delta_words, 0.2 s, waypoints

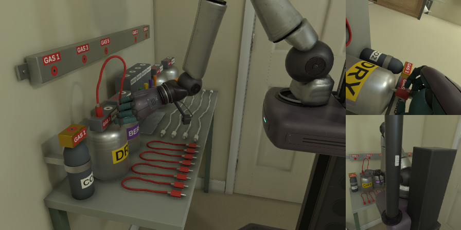R -161 319 684, -90 36 23, -26 -4 -96, 18, tips 17 24 106, 17 70 107, 6 43 74, -10 40 66, -21 39 60. Base. Camera 508, 0 41 91, 100 0 0

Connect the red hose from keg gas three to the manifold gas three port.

R left 3 down 1 away 1 close 1t500500500i500500500m500500500r500500500l500500500
